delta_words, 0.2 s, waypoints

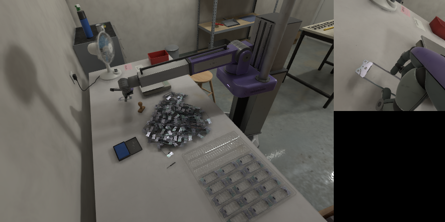R -375 782 1015, -14 99 -1, -7 0 100, 11, tips 17 24 105, 17 70 105, 7 32 73, -8 28 66, -17 31 57. Base. Camera 819, -6 68 73, 100 9 0

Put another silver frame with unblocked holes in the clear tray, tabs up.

R up 20 close 11t500508497i501492497m500501497r500501498l500500500 B500499500
